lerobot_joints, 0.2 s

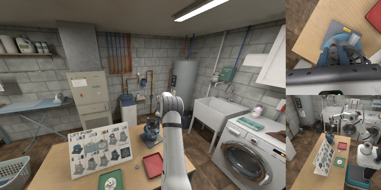R joints 23 40 76 0 63 113, 646 -249 209, 0 0 -100, -70 72 0, 24. Torso joints 592. Base. Camera 12 120 780, 87 -29 -39, -32 -95 0
{"j1.pos": 23.1, "j2.pos": 40.3, "j3.pos": 76.1, "j4.pos": 0.4, "j5.pos": 63.5, "j6.pos": 112.6, "grip.pos": 22, "t1.pos": 591.8, "forward.pos": 0.0, "left.pos": 0.0, "turn_left.pos": 0.0}

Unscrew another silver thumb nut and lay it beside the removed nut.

{"j1.pos": 23.0, "j2.pos": 40.3, "j3.pos": 75.9, "j4.pos": 0.4, "j5.pos": 63.8, "j6.pos": 83.7, "grip.pos": 0, "t1.pos": 591.8, "forward.pos": 0.0, "left.pos": 0.1, "turn_left.pos": 0.0}
